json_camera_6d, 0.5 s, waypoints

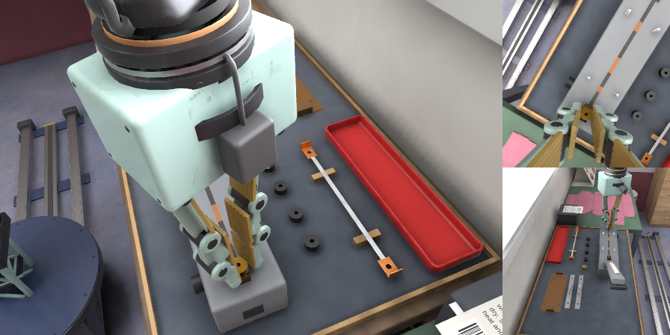R -16 90 413, 11 68 72, 72 -55 41, 17. Camera 1245, -11 -68 -72
{"arm": {"position": [-0.016, 0.090, 0.413], "rotation": [-0.680, -0.479, 0.555, 0.724, -0.553, 0.411], "gripper": 0.017}}

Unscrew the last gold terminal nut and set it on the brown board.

{"arm": {"position": [-0.016, 0.091, 0.414], "rotation": [-0.724, -0.443, 0.529, 0.681, -0.582, 0.445], "gripper": 0.028}}
